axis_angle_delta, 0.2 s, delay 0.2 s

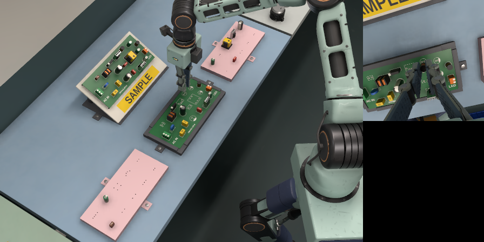R 390 -364 66, 0 0 -100, -55 -83 0, 11. Base. Camera 432 569 1158, -2 -59 -81, -100 4 0

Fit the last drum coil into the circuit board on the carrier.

position: 0.0 0.0 -0.5; rotation: 0.54 -0.82 0.18 0.1; gripper: 0.7
base: 0.0 0.0 0.0
